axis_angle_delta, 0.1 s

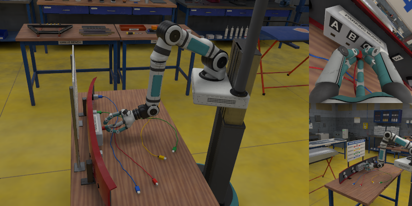R 598 286 82, 89 31 -34, 21 -93 -29, 23, tips 0 -19 147, 18 -6 147, 11 15 147, -12 16 147, -19 -6 147. Base. Camera 311 1442 910, 4 -87 -50, -99 -8 7

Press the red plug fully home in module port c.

position: 0.2 0.1 0.3; rotation: 0.42 -0.91 -0.04 1.9; gripper: 2.1; thumb: 0.0 0.0 0.0; index: 0.0 0.0 0.1; middle: 0.0 0.0 0.0; ring: 0.2 -0.2 0.0; little: 0.2 0.0 0.0
base: 0.1 0.0 0.0
